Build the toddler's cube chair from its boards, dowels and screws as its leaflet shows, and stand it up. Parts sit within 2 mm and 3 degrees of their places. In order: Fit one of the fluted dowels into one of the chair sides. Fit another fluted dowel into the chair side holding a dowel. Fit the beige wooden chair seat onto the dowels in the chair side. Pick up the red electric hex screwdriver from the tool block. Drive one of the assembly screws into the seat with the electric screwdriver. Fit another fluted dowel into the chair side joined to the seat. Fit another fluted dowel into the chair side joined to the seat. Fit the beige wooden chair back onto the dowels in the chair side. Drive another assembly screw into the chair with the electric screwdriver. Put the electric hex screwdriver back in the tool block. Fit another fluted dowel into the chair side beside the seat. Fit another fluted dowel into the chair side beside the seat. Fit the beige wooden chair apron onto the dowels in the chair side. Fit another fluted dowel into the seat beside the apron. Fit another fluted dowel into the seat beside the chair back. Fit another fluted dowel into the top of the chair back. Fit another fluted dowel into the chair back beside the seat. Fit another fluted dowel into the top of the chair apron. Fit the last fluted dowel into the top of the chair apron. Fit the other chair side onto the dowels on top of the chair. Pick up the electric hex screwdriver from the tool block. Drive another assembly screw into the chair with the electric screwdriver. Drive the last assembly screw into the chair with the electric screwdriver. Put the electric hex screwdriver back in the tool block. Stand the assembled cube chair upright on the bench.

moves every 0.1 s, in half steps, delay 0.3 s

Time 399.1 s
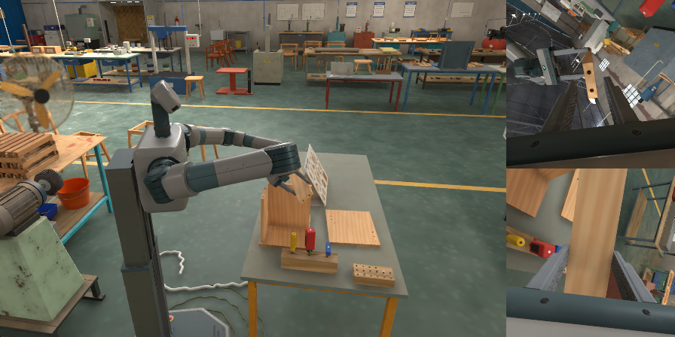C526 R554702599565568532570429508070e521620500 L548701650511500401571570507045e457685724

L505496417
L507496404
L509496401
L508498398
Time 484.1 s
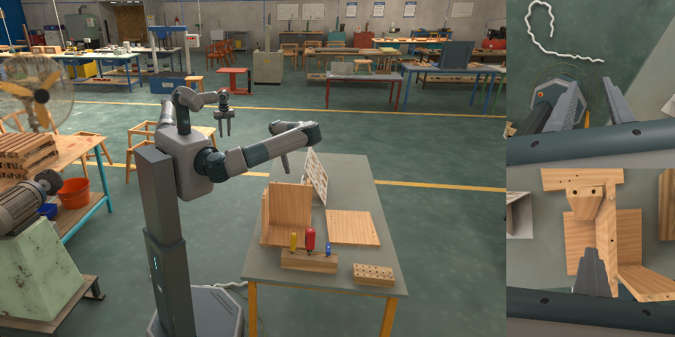C526 R549727687525596490463500407000e561643615 L456711794500600499592500539041e368654784

B555530464
B553529465
B551527467
B548525469
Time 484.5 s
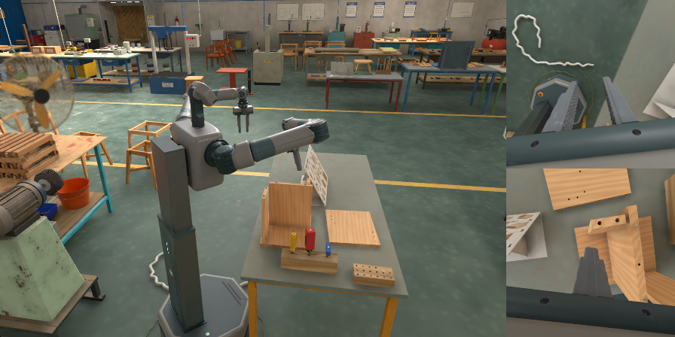C526 R567727697523596488453500412000e570642623 L486711813500600499596500528041e397654813

B544523472
B539521475
B534519478
B529516481
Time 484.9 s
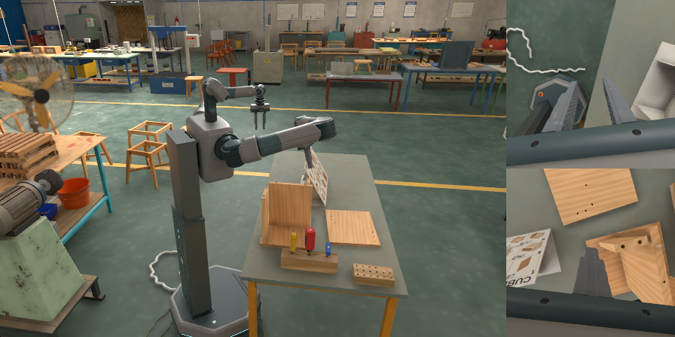C526 R583727703522596485445500417000e580642630 L513711827500600499598500519041e426654836

B524513485
B518510489
B512507492
hold
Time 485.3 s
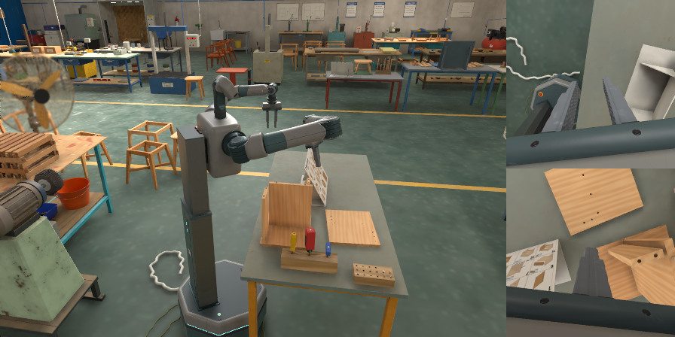C526 R594727707521596484440500420000e587642634 L532711834500600499599501513041e447654850

hold
hold
hold
hold
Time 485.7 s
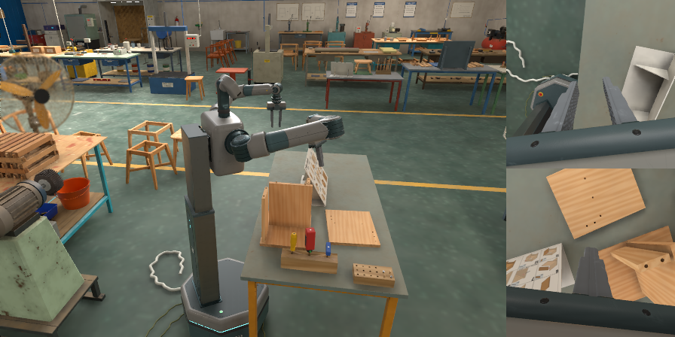C526 R598727708521596484438500421000e589642636 L538711836499600499599501511041e455654855

hold
hold
hold
hold
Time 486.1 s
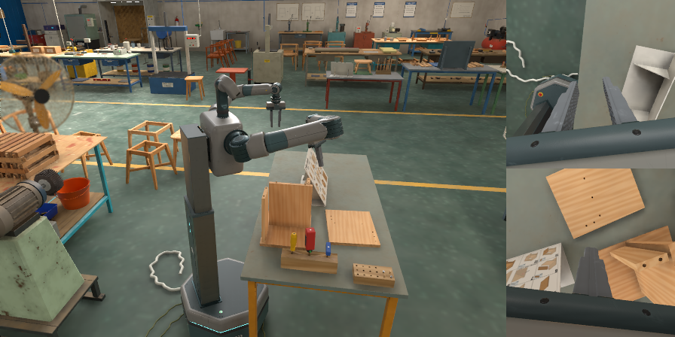C526 R597727708521596484438500421000e589642636 L537710836500600500599500511041e455654855

R497500496 L497498496
R499512497e501516503 L499510497e507514499
R499530497e500534504 L499528497e507530499
R499548497e501552503 L499548497e507548499
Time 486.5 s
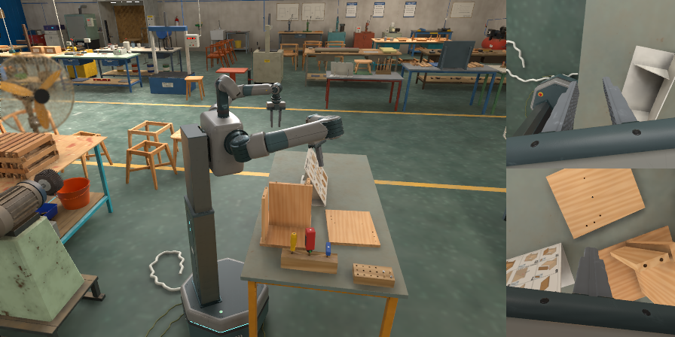C526 R597727708521596484438500421000e589642636 L537711836500600500599500511041e455654855

R499560497e503562504 L499560497e506558501
R499560497e503560504 L499558497e506556501
R499554497e503554504 L497552496e504552500
R499546497e501550503 L497544496e505546498
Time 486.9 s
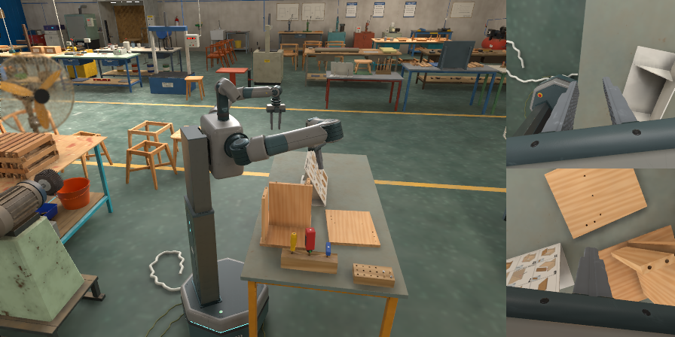C526 R597733708521596484438500421000e589647636 L538716836500600500599500511041e455658855

R497538496e499546502 L497536496e507544499
R497524496e499534502 L499524497e508534497
hold
hold
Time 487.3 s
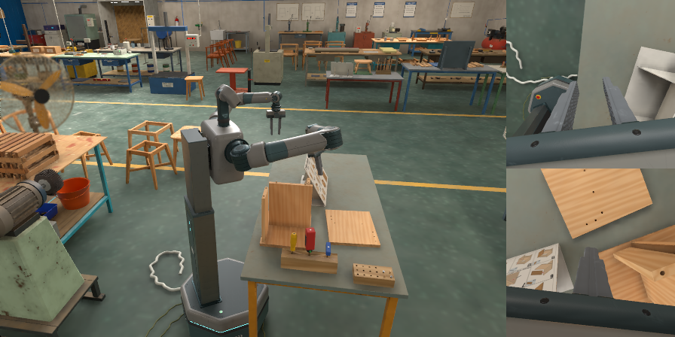C526 R597742708521596484438500421000e590656636 L537726836500600500599500511041e455667855

hold
L497498496
hold
hold
R504502488500504500516
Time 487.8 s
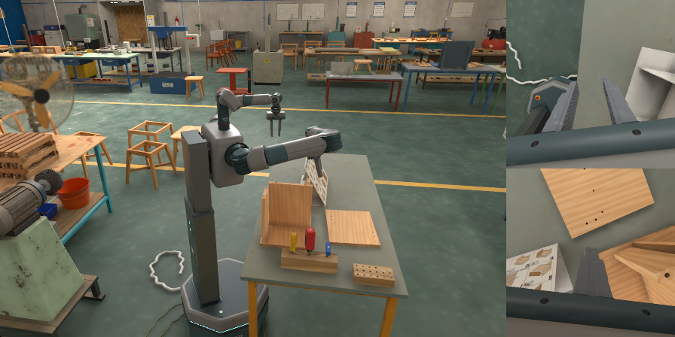C526 R597744708521596484438500421000e589660636 L538728836500600500599500511041e455672855

R507506477503512499500
R518514453503524499500
R527522431505534498500
R537530407506546497500
R544536390506554497500
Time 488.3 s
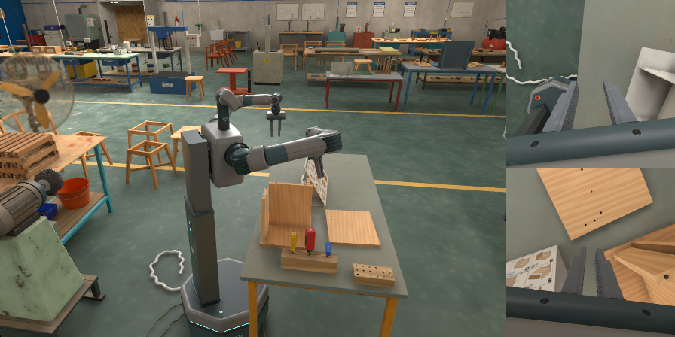C526 R598745706520596483435501424016e589660635 L538728836500600500599500511041e455672855

R546538380508560497500
R548540376508562497500e484530400
R548540376509564496500
R548540376507564495500
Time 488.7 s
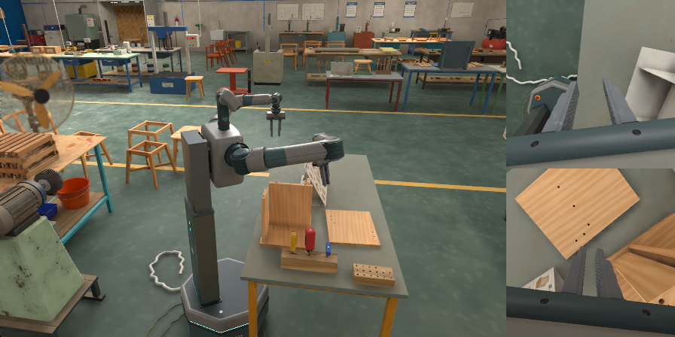C526 R605751690517597482417504444016e589664622 L538728836500600500599500511041e455672855

R550540377507564495500
R550540377506562497500
R550540377508562497500e469528421
R550540377508564497500
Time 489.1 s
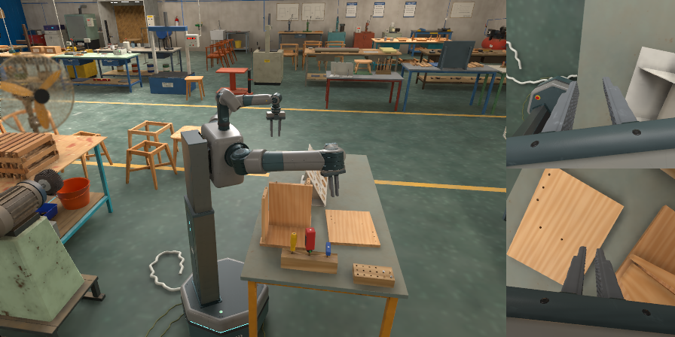C526 R613758670512598481402508479016e586669604 L538728836500600500599500511041e455672855

R549540379507564495500
R549540379507564495500
R551540380507562495500
R551540380507562495500
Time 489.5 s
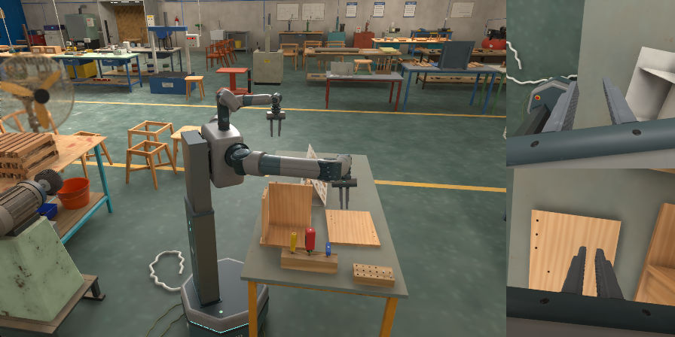C526 R622765649506598483402509517016e580675589 L538728836500600500599500511041e455672855

R551538380507562495500e476526460
R551538380507562495500e477522466
R549538379507564495500e485520477
R550540382507564495500
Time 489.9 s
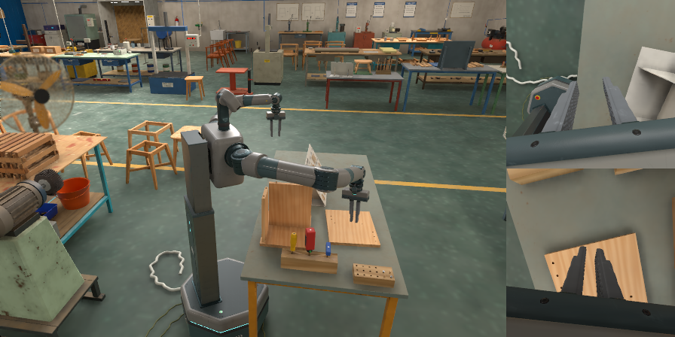C526 R631772628502599485415509553016e575680579 L538728836500600500599500511041e455672855

R550540382507564495500
R550538382507562495500
R552538383507562495500
R551538380507562495500
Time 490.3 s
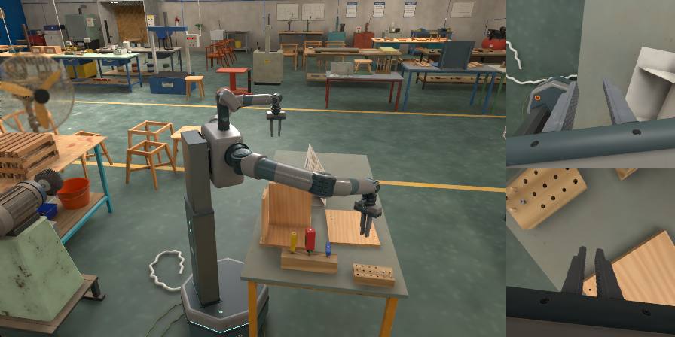C526 R640779608499599490441508581016e571684573 L538728836500600500599500511041e455672855

R552540383507562495500
R551538384505560494500
R545534400505554496500
R540526415505546496500
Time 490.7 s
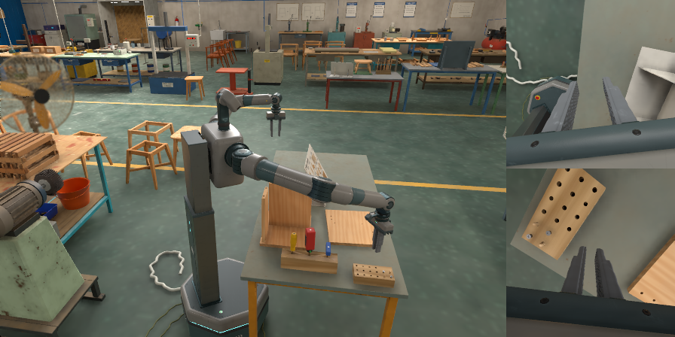C526 R649786587498600495475504597016e571690573 L538728836500600500599500511041e455672855

R530520437502534496500
R520514456502524496500
R509508478499514497500
hold
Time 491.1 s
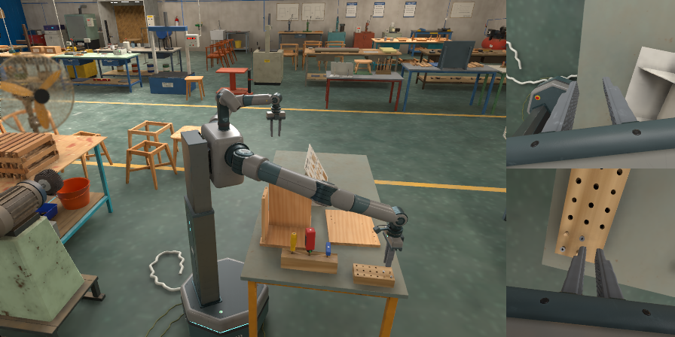C526 R657792570499600500507500600016e575698581 L538728836500600500599500511041e455672855

R496498498
hold
hold
hold
